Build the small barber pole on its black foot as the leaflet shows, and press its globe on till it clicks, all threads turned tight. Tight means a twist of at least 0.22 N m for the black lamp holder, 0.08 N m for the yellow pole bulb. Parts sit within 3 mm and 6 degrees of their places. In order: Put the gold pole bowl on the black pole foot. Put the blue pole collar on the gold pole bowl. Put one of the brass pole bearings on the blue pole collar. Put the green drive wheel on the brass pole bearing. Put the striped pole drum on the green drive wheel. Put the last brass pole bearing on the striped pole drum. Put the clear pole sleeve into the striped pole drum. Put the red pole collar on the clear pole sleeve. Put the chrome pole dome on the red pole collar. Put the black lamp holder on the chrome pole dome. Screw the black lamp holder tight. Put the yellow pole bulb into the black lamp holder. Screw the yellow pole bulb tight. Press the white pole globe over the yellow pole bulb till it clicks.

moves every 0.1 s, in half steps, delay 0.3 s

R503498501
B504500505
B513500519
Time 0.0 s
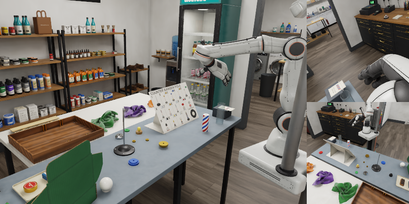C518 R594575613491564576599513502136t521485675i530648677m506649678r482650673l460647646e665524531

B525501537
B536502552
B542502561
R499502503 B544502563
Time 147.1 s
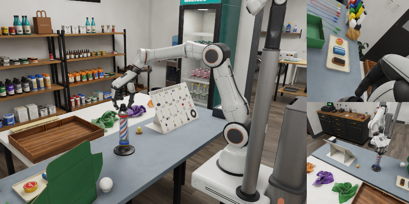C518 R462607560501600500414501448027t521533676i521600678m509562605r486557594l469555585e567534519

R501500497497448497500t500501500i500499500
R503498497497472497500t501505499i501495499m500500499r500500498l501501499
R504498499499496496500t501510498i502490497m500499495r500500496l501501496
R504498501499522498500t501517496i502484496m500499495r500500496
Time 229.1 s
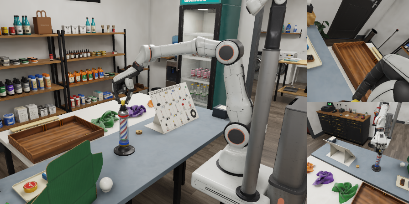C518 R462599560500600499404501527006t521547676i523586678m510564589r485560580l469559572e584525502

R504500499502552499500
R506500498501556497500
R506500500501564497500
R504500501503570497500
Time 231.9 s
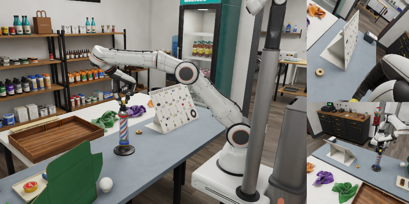C518 R463600560500600500578500562005t518548675i523585678m510564589r486561579l469559572e539549509

hold
R503498501
R503498501
Rt508512497i501486496
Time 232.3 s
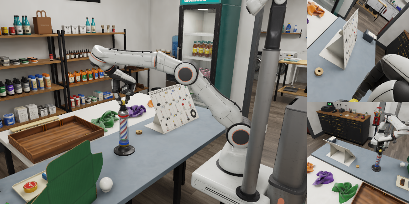C518 R463600560500600500578500562005t520548676i523585678m510564589r486561579l469559572e539549509

Rt503505499i500494498
R501498504500496500500t500499500i501500500
R501498504500482500500i501501500
R503498503500466500500t500498500i500501500
R505496502500448500500t500498500i499502500
R504494501501436502500t500496500i499504500m500500501r500500501l500500501
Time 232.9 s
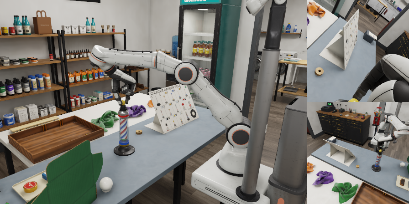C518 R463600560501600500573499569008t519546676i523587678m510564589r486561579l469559572e540548508

R502494499501430504500t501494500i499505499m500501505r500499502l500499502
R502496499501424504500t502496501m500500507r501497509l501497507
R503496501499420503500i500502500m499498511r500498505l500498505
R504496501499414503500r500496506l501498507
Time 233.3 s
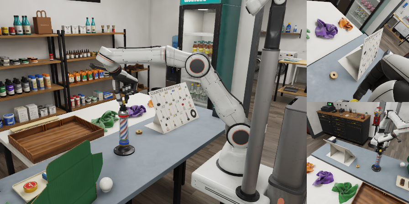C518 R463600560501600500539499592015t519542676i522591678m510564591r486561580l468559573e554536504

R504496501499410504500m499500503r500497505l501499506
R504494501500414506500i499499500m500500503l502499504
R504494501500418506500m500500503l501500502
R504496501501426504500r500501502l500500501
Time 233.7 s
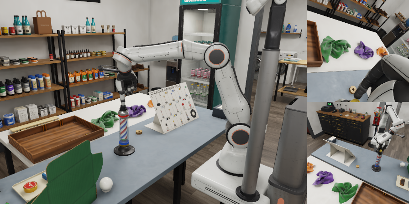C518 R463600560502600499477501597017t521540677i522594678m509562601r486556589l469555582e573528501

R503496501501438504500m500500502l500500501
R501496502499444504500t500501500m500500502r499502502
R503494501499446504500t500506500i500494500
R503494503499450504500i501490500
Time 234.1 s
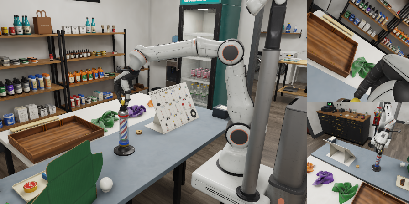C518 R463600560502600500430501571017t521540677i521593678m509562604r486556592l470555584e583525500

R503496503499466504500t500505500i500495500
Rt500505500i500500499
Rt500501499i500497499
Rt501506498i502490498m500500498r500500498l501500498
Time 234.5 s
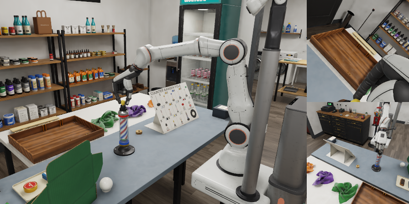C518 R462600560500600501410500543008t521545677i522588679m509562605r486557594l470555585e585525501

Rt501512496i502483496m500499495r500500496l501500496
R502496499500498500500t502516495i503481494r500500496l501501496
R504496499500502500500m500500495r500500496l501501496
R504498499500518500500m500500495r500501496l501501496
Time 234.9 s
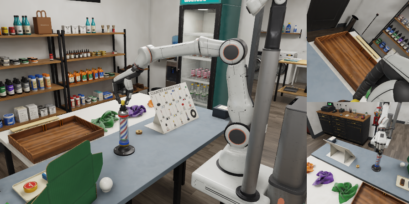C518 R462600561499600500409499542006t521547676i522586678m509562603r486557591l470555582e585525501

R504498499500530500500m500500496r500501496
R504498499500536500500t502516495m500500496r500501496l500501497
R506498498500538500500m500500496r500501496l500501497
R506498500501538497500t505516495m500500496r500501496l500501497
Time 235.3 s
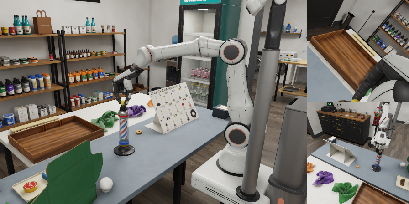C518 R462600561499600500416499555005t520547676i522585678m509562597r486558585l470557577e585525500

R506496500501538497500m500500496l500501497
R506496500501538497500t507515496m500501497r499502498l500501498
R506498500502538499500
R506498500500540500500t509515496m500502498r499502498
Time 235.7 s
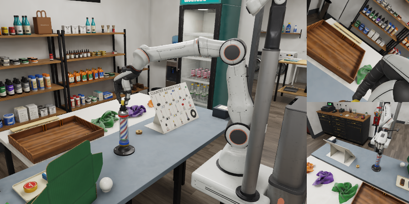C518 R462600560499600500435500576005t517548676i523585678m509562591r486559581l469559573e584525499

R504498499499536498500
R504498499501522497500
hold
Rt510516496i502484495
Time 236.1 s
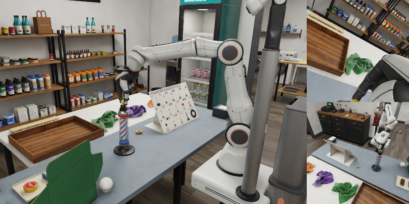C518 R463600561499600500455500589005t517548676i523585678m510564589r485561580l469559572e580526500

hold
Rt506511497i501489496
R501498496500498500500t502503499i501496499
R501498496500496500500t499499500i501500500
Rt500498500i500501500
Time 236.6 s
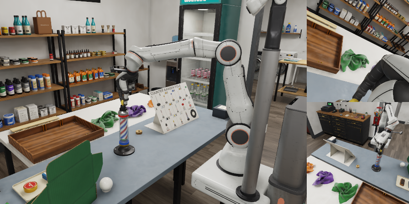C518 R463600561500600501458499591005t518548676i522585678m510564589r485561580l469559572e579526500

R501498497t500498500i500501500
Rt501497500i500501499
Rt501495500i499504499m500500503r500499502l500499502
Rt502495500i499505499m500497506r500499505l501498505
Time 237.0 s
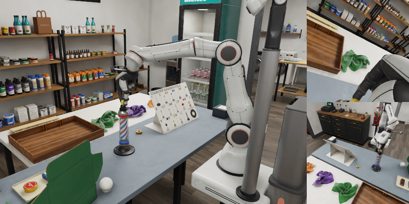C518 R463600560500600501456499590009t517546676i522588678m510564589r485561580l469559572e580526500

Rt502497500i499504500m499498511r500499505l500499504
R503492501t502496501i499504501m499500507r500498509l501498507
R503474501t502491501i500508501m500501506l500500505
R503456497t501486500i500512500m500500503r500499507l500501504
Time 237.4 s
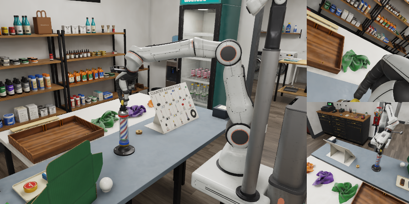C518 R463600560500600501456499590016t519541676i522594677m509561596r486559584l469557576e580526499

R499452485498500501500t501484500i500514500m500500503r500500503l501500502
R495462468499498503500m500500503r500500502
R491478444498496505500t500495500m500500503l501499501
R490496425496496506500l501499501
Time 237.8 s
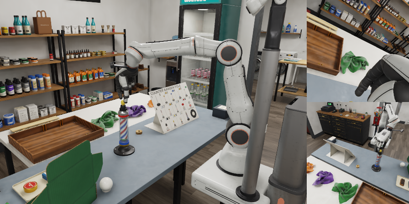C518 R462592559500600500456500590037t521526676i521607678m509562602r486557593l469557582e580526499

R490522414494496508500m500500501
R493544409493494511500l500499501
R497558410493492511500
R498564411493492511500
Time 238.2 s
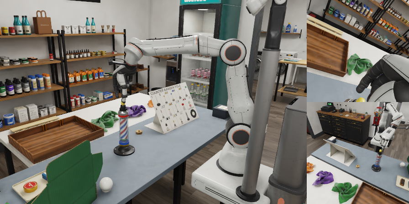C518 R459593541494600498453499588044t521521676i521612678m509562605r486557594l470556584e584525496

R499570413491492512500
R499572415492492513500
R500574417491492512500
R500572417491492512500
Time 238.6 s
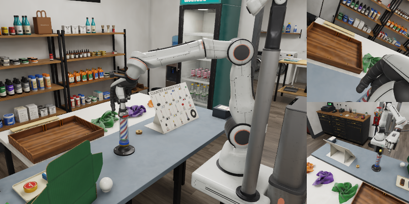C518 R458607522486599493448499585044t521521676i521612678m509562605r486557594l469555584e589524494

R501572419491494512500
R501574419491494510500
R500576422492494507500
R500578422494494506500
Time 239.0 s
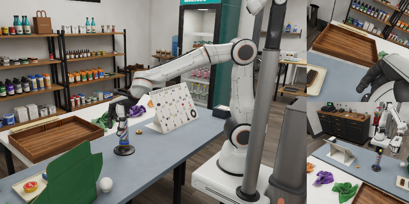C518 R457622506480597488444499583044t521521676i521612678m509562605r486557594l469555584e589524492

R500578422494496506500
R499572426496498506500
R499556443497498503500
R502536463496498501500
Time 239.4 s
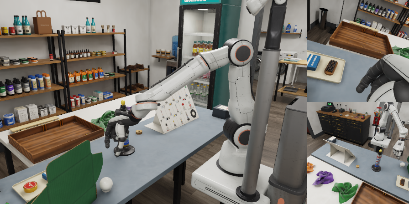C518 R456638488476595483441499581044t521521676i521612678m509562605r486557594l469555584e583525490

R502516482
hold
R501498502
hold
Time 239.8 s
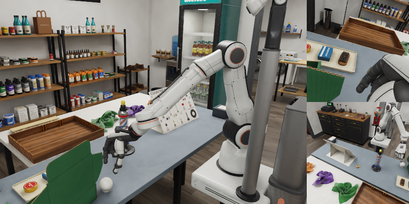C518 R456647478474595481440500580044t521521676i521612678m509562605r486557594l469555584e577526487

R500502500
R497514497
R491530493
R488536491
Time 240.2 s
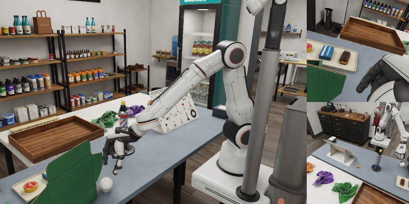C518 R456648478474595481440500580044t521521676i521612678m509562605r486557594l469555584e577527487

R490536491
R493532492
R494530494501500502500
R494528496
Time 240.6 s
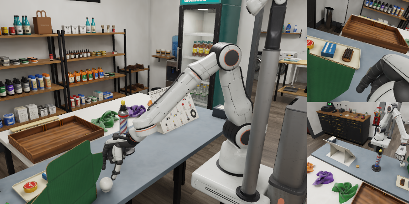C518 R453656476475595481440500580044t521521676i521612678m509562605r486557594l469555584e570529485

R494530496
R497524497
R499520498t500504500i500496499
R502512499t500510500i500490499
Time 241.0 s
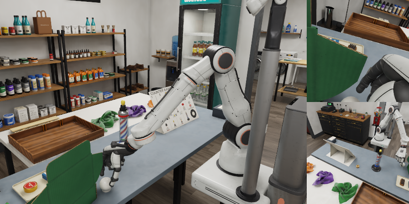C518 R452662475474595481440500580044t521521676i521612678m509562605r486557594l469555584e564531483

R503506501t500512500i500488500
Rt500511500i500489500
Rt500499500i500501500
Rt500508498i501491498m500500498r500500498l501501499
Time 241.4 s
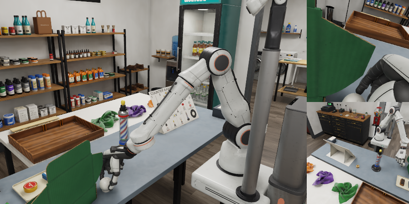C518 R451665475474595481440500580032t521530677i521603678m509562605r486557594l469555584e562532483

Rt501518496i502482496m500499495r500500496l501501496
Rt502524494i503477494r500500496
Rt502523495m500500495r500500496l501501496
R501494502t502525494i503475494m500500495r500500496l501501497
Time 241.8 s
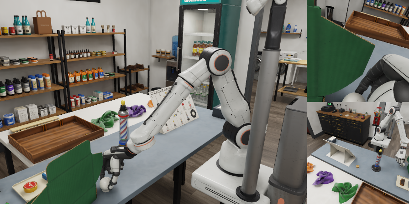C518 R451665475474595481440500580030t521531676i521602678m509562603r486557592l470556582e562532483

R504478505m500500496r500501496l501501497
R506460511500502500500m500500496r500501496l500501497
R509448520500506500500m500500496r500501496l500501497
R513442529500510500500m500500496r500501496l500501497
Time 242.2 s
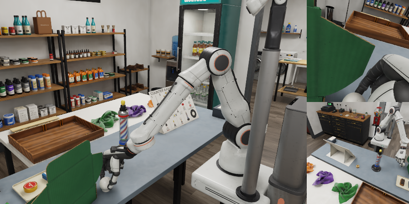C518 R451664475474595481440500580028t522531676i521601677m509561596r486557586l470557578e563532483

R518434545500514500500m500501497r500501496l500501497
R523426558500516500500
R526424567500520500500m500502498r499502498
R528424571499522498500
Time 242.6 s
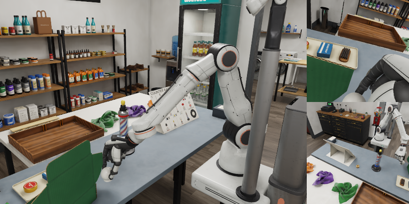C518 R454649483472594483448499585029t522532676i521601677m509562591r486559581l469559573e572528486

R528426573499524498500
R529426575502524499500
R530428577502522499500
R529430575501522497500
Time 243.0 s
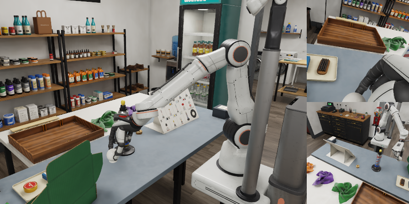C518 R460633499469594487462500593030t522532676i521601677m509564589r486560580l469559573e585525490

R528430577501524497500
R528430579502524499500
R526430578502524499500
R526430580502524499500
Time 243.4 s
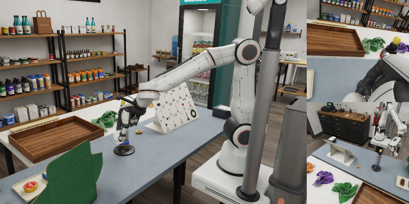C518 R465618515468595492478500598030t522532676i521601677m509564589r486560580l469559573e594523492

R525430582502524499500t501524494r500501499
R523432583502524499500
R521432584502526499500
R518436585502526499500
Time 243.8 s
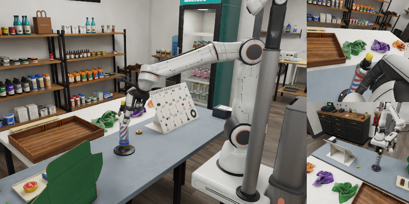C518 R470603532467594498495501600030t522532676i521601677m509564589r486561580l469559572e599523493

R511442585502524499500
R504446583502522499500
R499460568502518499500
R498476547504514499500
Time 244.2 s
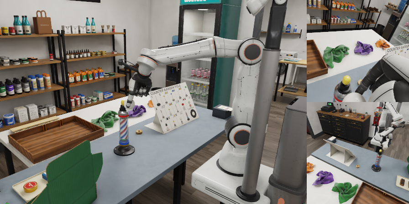C518 R473592548467594503510501599030t522532676i521601677m509564589r486561579l469559572e597523493

R498488524
hold
hold
hold
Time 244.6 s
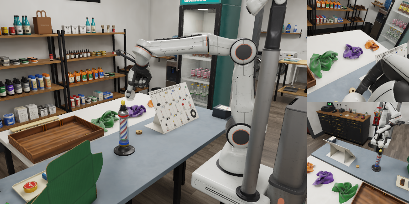C518 R473586559469595506520500598030t522532676i521601678m509564589r486561579l469559572e591524495

hold
R485500505
R467502508
R457506509
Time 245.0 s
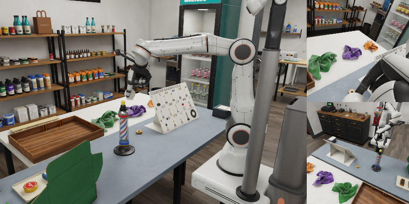C518 R472586559469595507520499598030t522532676i521601678m509564589r486561579l469559572e591524495

R460508508502500499500
R477514506
R492520503
R503524501
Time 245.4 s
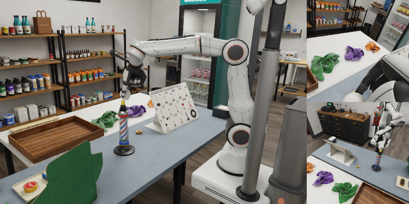C518 R464587560469595508520499598030t522532676i521601678m509564589r486561579l469559572e582525497

R504526501
R502522499t500524495
R502518499
R504516499
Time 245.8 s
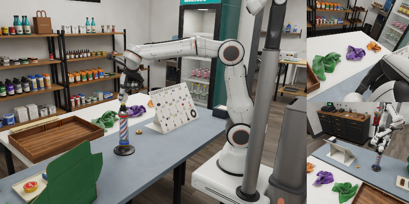C518 R463592561469595508520498598030t522532676i521601678m509564589r486561579l469559572e581525497

R504514501
R503508501
hold
hold
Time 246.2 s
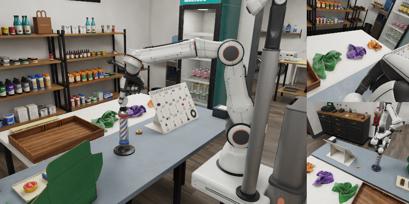C518 R463596561469595508520498598030t521531676i521601677m509564589r486561579l469559572e580526497

hold
hold
R504498501
hold
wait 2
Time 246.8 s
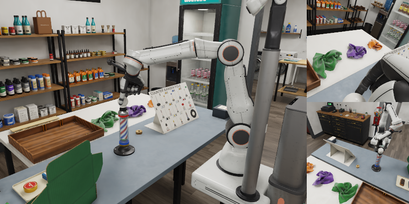C518 R463597561469595508520499598030t521531676i521601677m509564589r486561579l469559572e580526498

R505506502
R505514502
R504518501
R504520501
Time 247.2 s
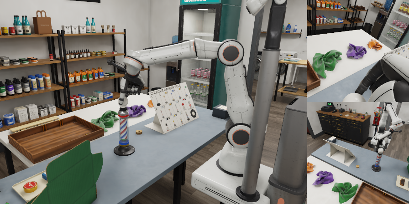C518 R463598561469595508520499598030t521531676i521600677m509564589r486561579l469559572e580525497

R504524501
R504530501
R504530501t502525494
hold
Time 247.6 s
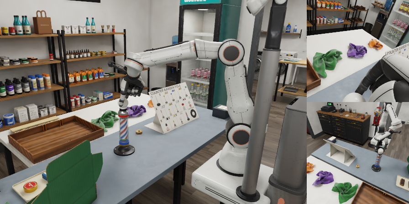C518 R463600561468594508520498598030t522531676i522600677m509564589r486561579l469559572e581525497

hold
R503526501
R503524501
R503516501
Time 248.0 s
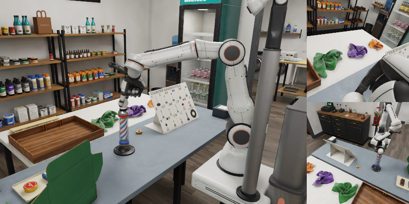C518 R463600561468594508520498598030t523531676i522600677m509564589r486561579l469559572e581525497

R501506502
R501496502
R501490502
R501490502
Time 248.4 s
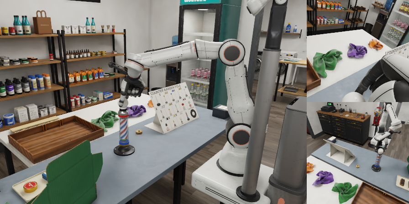C518 R463600561468595508520498598030t523530676i522600677m509564589r486561579l469559572e581525497

hold
R503490501
hold
Rt502520496i503483496
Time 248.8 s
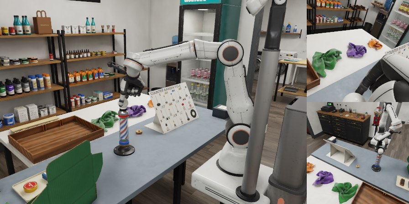C518 R463599561469595508520498598031t522530677i521600677m509564589r486561579l469559572e580526498

R503494501t501507499i501494499
Rt500499500i500501500
Rt500499500i500501500
R503494501t501499500i500502500
R504480501t501498500i500502500
R504460499t501495500i500506500m500499502r500499502l500499502
R509448497t500492500i500509500m500499508r500496504l500499504
R516446492t499494500m500497510r500498508l500498504
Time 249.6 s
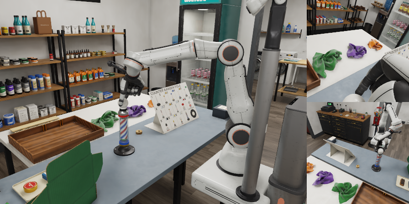C518 R463597561469595508520498598035t522527677i521603678m509564589r486561579l469559572e580525498

R536444483499500503500i500504500m500499510r500499505l501498508
R559440470m500500507r500500503
R579444461m500501505r500500503l500501504
R585448459l501500502
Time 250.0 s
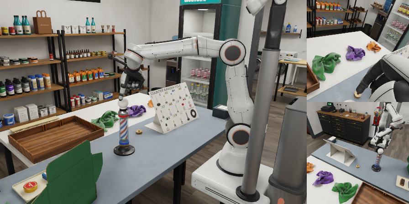C518 R465587560469595508520499598045t522520677i521611678m509561599r486558586l469557577e585524496

R585456459500500500500r500500503
R583462460498500501500r500500503l501499501
R569472467t500501500r500500503l501499501
R549480478r500500503
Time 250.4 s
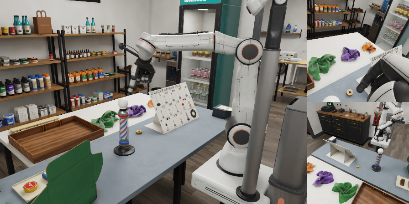C518 R481576552467594508520499598046t521520677i521612678m509562605r486558589l469556583e604523492

R524492489
R508498499
R501502502
hold
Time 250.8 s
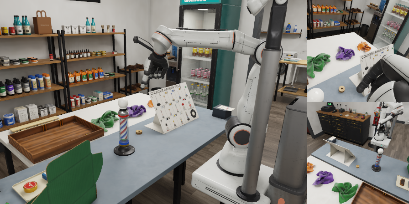C518 R494570545466594508520499598045t521520677i521612678m509562605r486557593l470555584e615525490

hold
hold
hold
hold
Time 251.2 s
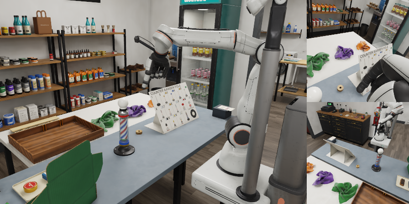C518 R494570545467594507520500598045t521520677i521612678m509562605r486557594l470555584e615525490

hold
hold
hold
hold
